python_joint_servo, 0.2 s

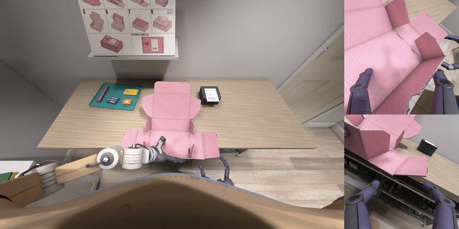R joints -24 31 -74 96 66 4 91, 202 -201 846, 91 16 -38, 29 -90 32, 98, tips 0 -58 147, 0 56 147. L joints 17 28 -69 114 -22 -48 153, 255 -3 877, 31 -60 -74, -67 -69 28, 126, tips 0 73 147, 0 -74 147. Torso joints 615. Base. Head 0 56. Camera 82 -1 1473, 56 0 -83, 0 -100 0
right.servo_j([-0.428, 0.540, -1.285, 1.673, 1.158, 0.076, 1.586])
right.gripper.move(0.098)
right.move_thumb(0.000, -0.058, 0.147)
right.move_index(0.000, 0.056, 0.147)
left.servo_j([0.291, 0.487, -1.201, 1.994, -0.378, -0.842, 2.668])
left.gripper.move(0.126)
left.move_thumb(0.000, 0.073, 0.147)
left.move_index(0.000, -0.074, 0.147)
torso.move(0.615)
base.move(0.000, 0.000, 0.000)
head.move(0.002, 0.978)

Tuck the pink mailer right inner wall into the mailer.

right.servo_j([-0.345, 0.571, -1.302, 1.678, 1.125, 0.020, 1.573])
right.gripper.move(0.100)
right.move_thumb(0.000, -0.059, 0.147)
right.move_index(0.000, 0.057, 0.147)
left.servo_j([0.285, 0.492, -1.187, 1.967, -0.409, -0.798, 2.716])
left.move_thumb(0.000, 0.071, 0.147)
left.move_index(0.000, -0.073, 0.146)
